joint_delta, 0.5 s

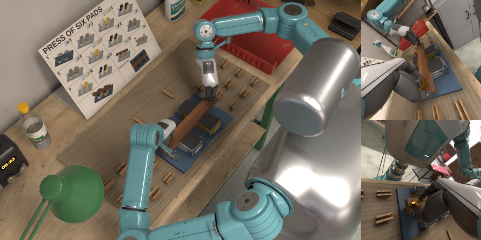R joints 89 35 -87 85 122 -85 -85, 437 -129 1004, 0 0 -100, -69 72 0, 20, tips 15 21 124, 16 70 125, 7 44 74. L joints 58 45 -51 117 79 -74 -12, 423 119 1005, 0 0 -100, -30 95 0, 21, tips 16 -22 124, 15 -72 126, 7 -43 74. Torso joints 338. Base. Camera -11 597 2107, 35 -43 -83, -79 -62 0

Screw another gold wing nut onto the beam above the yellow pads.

R497508501520496509510494t500508500i499503500m500500500 L504488496485497499495494t500493500i501499500m500500499 B500500500
